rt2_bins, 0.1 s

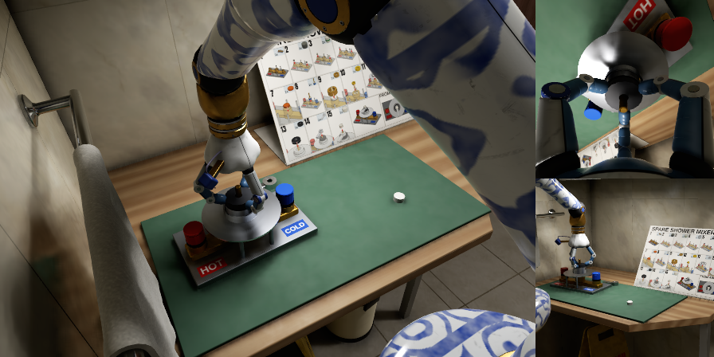R 558 126 105, 1 0 -100, 98 22 1, 44, tips 0 -32 134, 26 14 132, -25 14 132. Camera 76 300 566, 69 -34 -64, -48 -87 -6

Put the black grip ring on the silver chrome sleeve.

0 128 128 128 128 128 130 202 128 127 129 131 129 129 125 129 129
